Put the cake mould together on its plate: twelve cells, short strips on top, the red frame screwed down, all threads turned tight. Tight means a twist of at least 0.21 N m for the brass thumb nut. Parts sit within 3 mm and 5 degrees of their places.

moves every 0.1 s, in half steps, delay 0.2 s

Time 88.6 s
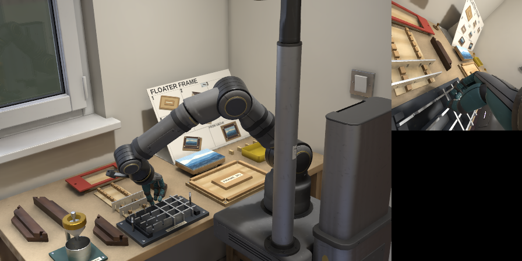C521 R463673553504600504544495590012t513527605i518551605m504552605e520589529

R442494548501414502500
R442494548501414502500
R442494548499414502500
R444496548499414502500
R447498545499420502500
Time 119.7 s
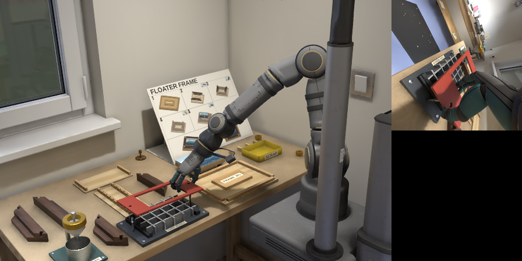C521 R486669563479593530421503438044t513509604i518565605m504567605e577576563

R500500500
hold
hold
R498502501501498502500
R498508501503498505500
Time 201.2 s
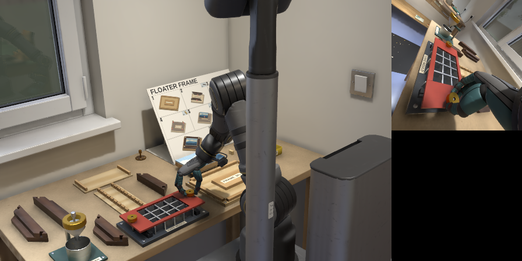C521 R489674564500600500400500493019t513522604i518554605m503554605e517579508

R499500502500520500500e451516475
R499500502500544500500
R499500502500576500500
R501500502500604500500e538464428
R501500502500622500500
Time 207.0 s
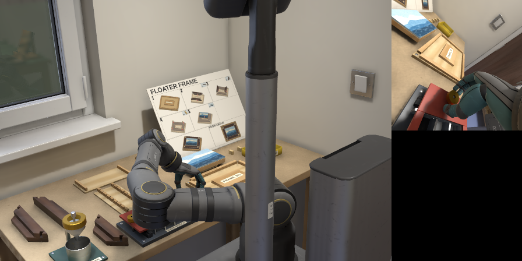C521 R489674564500600500593499536036t514516604i518565605m503564605e473631474

Rm500499500
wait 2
R501498502492498498500
R501498504485494493500
R500500508467488486500e495494544
R499500510453482477500
R500502513442480472500
R500502513438478471500
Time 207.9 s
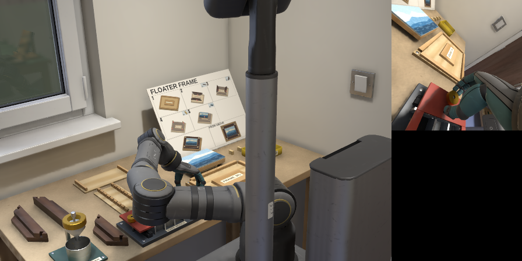C521 R489674564503600494592499538035t513515604i518563605m503563605e473630477

R501500511447482476500
R500500508460486482500t500502500i500498500m500498500
Rt500505500i500496500m500495500
R501500502489496495500t500504500i500496500
Rt500504500i500496500m500495500
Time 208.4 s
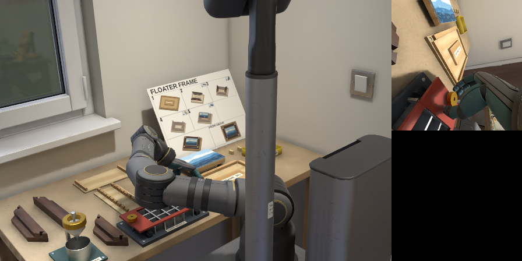C521 R489674565521590463587499549035t513515604i518563605m503563605e472629491

Rt500499500i500496500m500495500
R501500502i500496500m500495500
Ri500496500m500495500
Ri500496500m500495500
Rt500507499i500497499m500498499
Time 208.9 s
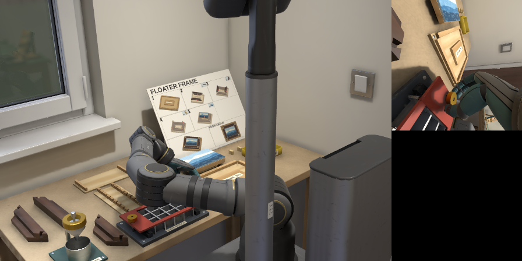C521 R489674565526587457586500551025t513518604i518557605m503555605e473629493

Rt502521495i500488496m501494497
Rt503533488i499481492m501490495
Rt504534485i499479490m501488494
Rt502528489i499481493m500488495
Rt501524492i500484495m500489496
R502500501500502500500
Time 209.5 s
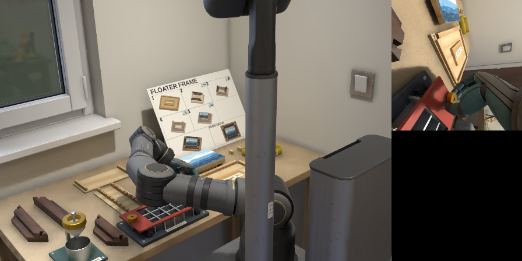C521 R489674565526587457586500551019t514522604i517554605m504553605e473629493

R502500501500512500500i499484494
R504500501498526499500
R504500499498538499500
R504500499498542499500t502527490i499483493m501489495
R504498499500532500500t504530488i499481492m501488494
R503498497500520500500t505534485i499480491m501486493
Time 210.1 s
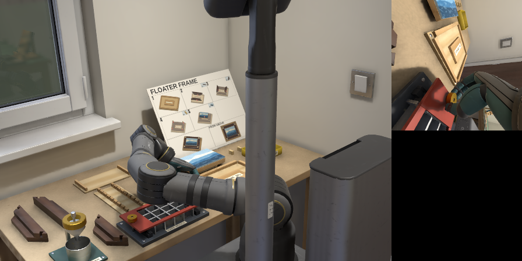C521 R489674566521587455591500543019t512521604i518553605m503553606e473630497

Rt506535484i499479491
Ri498480491
Rt507535484
hold
hold
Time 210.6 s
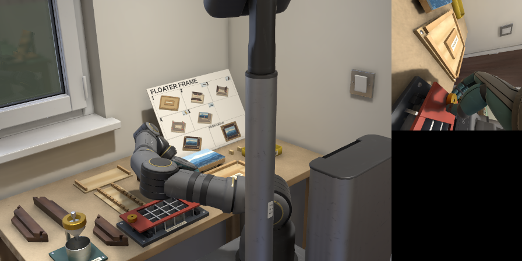C521 R490674566515587453595499530019t510521604i516552604m504553605e474630501

R501498496499512502500
R504498495499522502500
R504498495499540502500e514482538
R504498493498550499500e520468550
R504498493498552499500t509535483e524460551
R503498490498546499500e523462540
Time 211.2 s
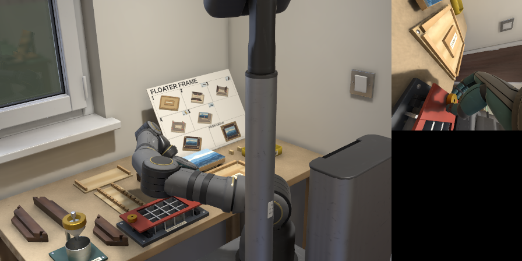C521 R490674566511587452598500522019t510521604i517552604m504553605e475629503

R501498490500532500500
R500498494
hold
hold
Rt510535483
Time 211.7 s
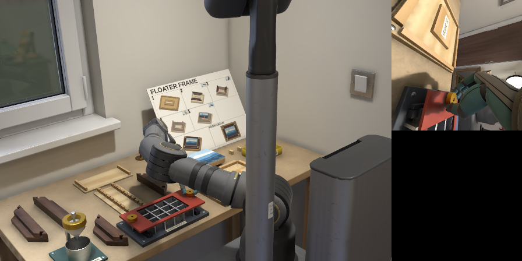C521 R490674565499587450600500496018t511521604i516553604m504552605e478623510

hold
R498498499499500502500t508527490i500484494m500490495
R498498499499490502500t503510498i500494499m500496499e500490494
R498500501500480500500t500499500i500501500m500501500e500480492
R498500501500480500500t500499500i500501500m500501500
Rt500499500i500501500m500501500
Rt500498500i500501500m500502500
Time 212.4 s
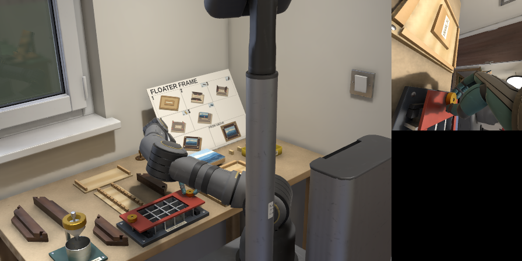C521 R490674565499587450600500499021t510520604i516554605m505553606e478622510

Rt501495500i500505500m500506500
Ri500510500m500510499
Rt502497500i501508500m499507499
Rt502500500i501503500m499503500
R500498500500494500500
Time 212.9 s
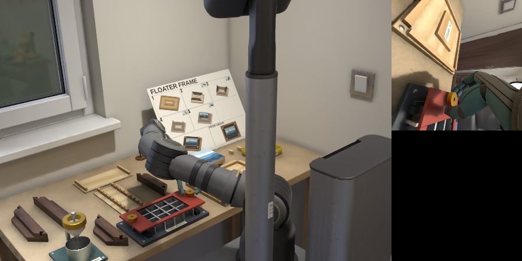C521 R490674565503587450600500505032t511515604i516560605m505560605e479620509

R500498500500488500500
R498498499500474500500
R498500499500458500500
R498500499500444500500
R496500499500438500500
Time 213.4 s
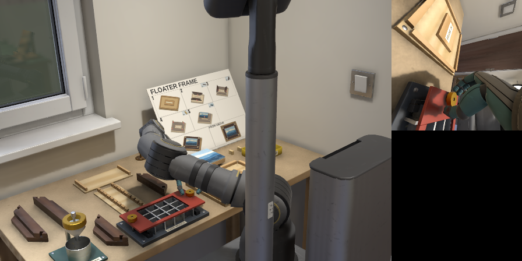C521 R490674565505587451600500510035t513515604i517563605m504563605e478620508

R496498499500444500500
R498498499500456500500t500501500m500499500
R500498500500472500500t500505500i500496500m500495500
Rm500495500
Rt500505500i500496500m500495500
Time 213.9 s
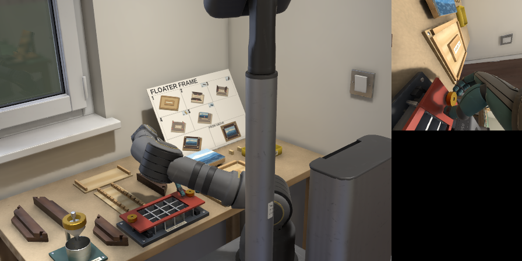C521 R489674565522587455590500544035t513516604i517563605m504563605e476617498

Rt500499500i500496500m500495500
Ri500496500m500495500
Ri500496500m500495500
Ri500496500m500495500
Rt500503500i500499500m500499500
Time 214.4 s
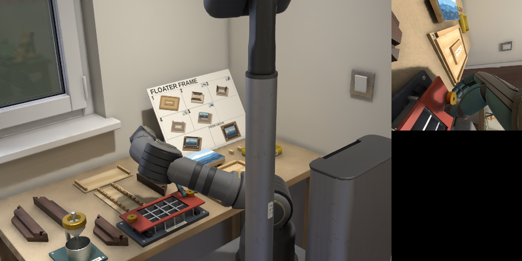C521 R489674565525587457587500550025t513518604i517557605m504555605e476616496

Rt501517496i500491497m500495497
Rt503530489i499483493m500491495
Rt504535485i499478491m500487494
hold
Rt505534485i500477490m501487494
hold
R500498500500510500500
R501500502498524499500t506534484i493481491
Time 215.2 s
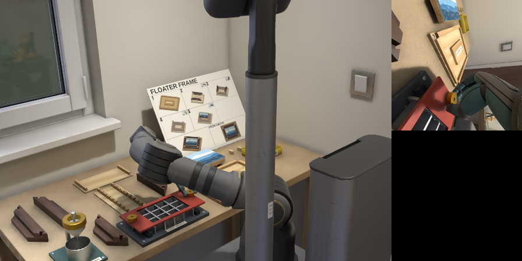C521 R490674565525587457587500550019t511521604i518554605m502552605e476616496

R501500502498536499500
R503498503498542499500
R504496499500536500500e504512535
Rt507533485m502485493
R504496495500514500500
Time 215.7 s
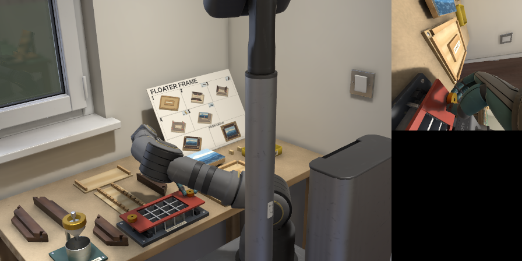C521 R489674566519587454593500537018t511522604i518553604m503553605e477618501

hold
hold
R502498494
hold
R504498495500508500500t508534484i499481492
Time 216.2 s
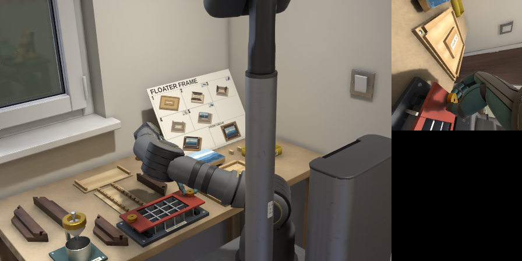C521 R489674566514587452596500527018t511522604i518552604m505554605e477619503

R504498495500518500500
R504498495500534500500
R506500495498548501500
R506500495498552501500
R506498495498548501500
R504498495500536500500
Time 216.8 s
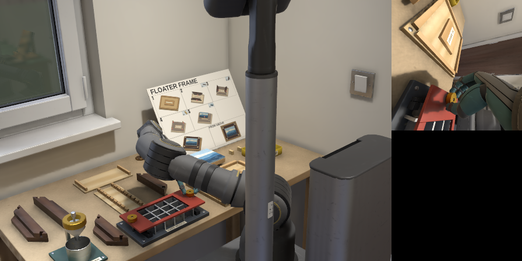C521 R490674566506587451599500512018t511522604i522550604m506554606e478620506

Rt511534483i494483492m499483492
hold
hold
R499496489498504501500t507535484m499486494
hold
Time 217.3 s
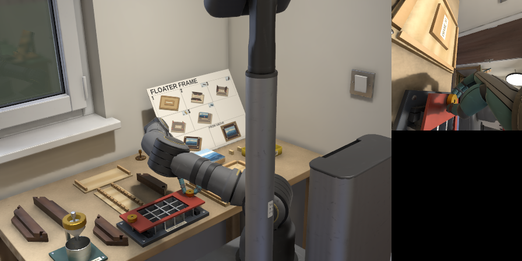C521 R490674566497587451600500494019t510521604i516551603m505554605e480620512

hold
R500496487498510499500e507488506
R500496487498520499500e512482514
R500496487499530502500e520472523
R500496487499536502500e522474525
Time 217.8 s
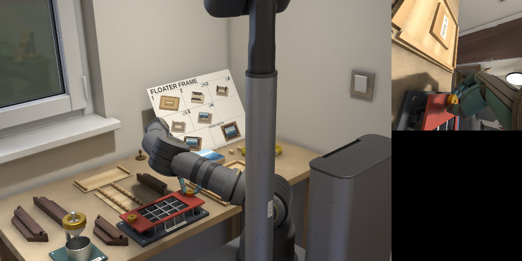C521 R490674566496587451600500492019t508521604i516551603m504554606e480620512

R500494487499530502500e519478520
Re513484512
R496494486498512499500
hold
hold
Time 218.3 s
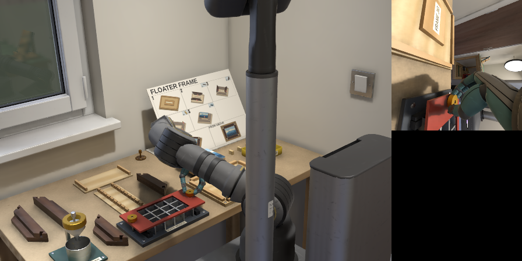C521 R490674566488587452597500476019t506521604i516550603m504554606e484616517

R496496493
R497498497499502502500t505533487m500489495
R497498497499494502500t502516496i501491497m500495498
R496498499499482502500t500499500i501500500m500501500
R496498499499478502500i500501500
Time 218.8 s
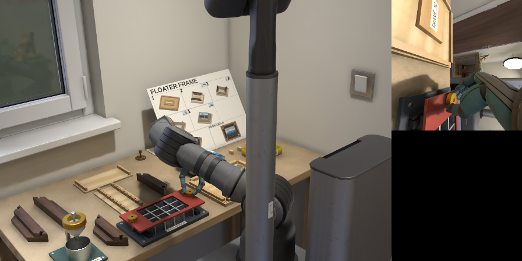C521 R490674565488587452597499474019t509521604i515552604m504552605e484616517

Rt500499500i499501500m500501500
Rt500498500i499501500m500502500
Rt500496500i499503500m500503500
R500500500t501495500i501509501m500509500
Rt502497500i501512501m500507500
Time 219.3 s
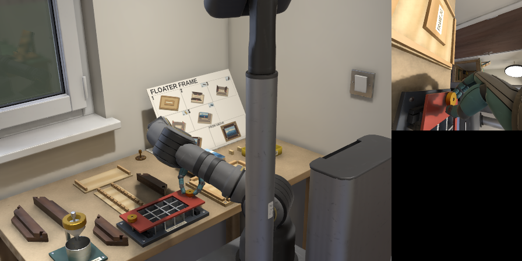C521 R490674565492587451599500484025t510518604i515556604m504555606e483615515

Rt502499500i501506500
R502494501i502500500
R502482501t501501500i502497500
R502466501502494501500t501495500i502503500m500506499
R507446498508484502500t501490500i501510500m500511499
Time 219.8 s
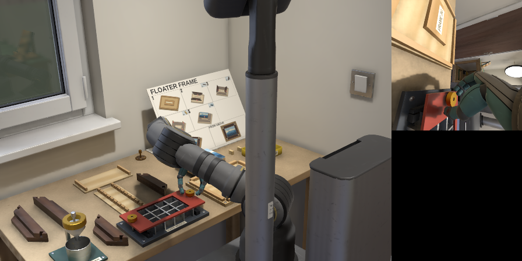C521 R490674565492587451599500484036t512515604i516564605m504563606e483615515

R512434495515468507500t501489500i500511500m500512499
R517426493522448511500m500507500
R524424490529432513500t500496500e511416386
R527424487533422514500e525410370
R529424486535418515500
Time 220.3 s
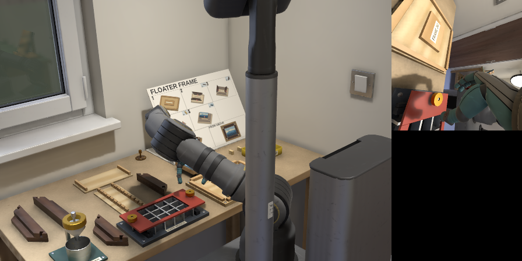C521 R492663565497590457600504501058t513504604i517575605m504575605e484608508

R529424486535418515500
R531426486535418517500
R531428488533418516500
R531434488531422514500
R526444489529428513500
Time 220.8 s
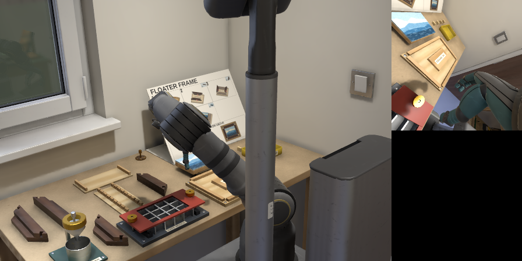C521 R497649563504598480584508554060t513503604i517575605m504575605e492590483

R521454492524442509500
R514466494519456508500
R509476497511472505500
hold
hold
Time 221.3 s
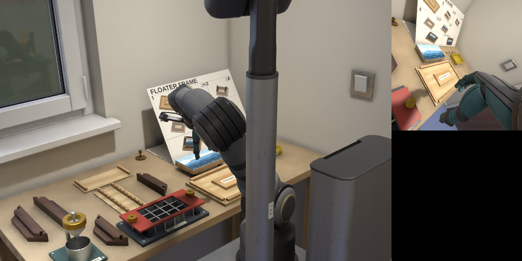C521 R502639561501600498554501584060t513503604i517575605m504575605e510582465

hold
R501498502
hold
hold
hold
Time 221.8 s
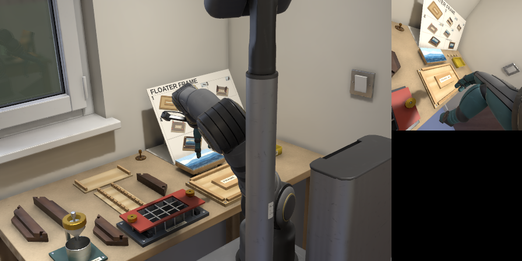C521 R502638561500600500551500586060t513503604i517575605m504575605e512582462

hold
hold
hold
hold
hold
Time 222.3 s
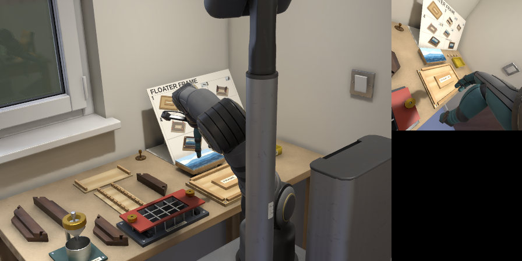C521 R502638561500600500551500586060t513503604i517575605m504575605e512582462

done
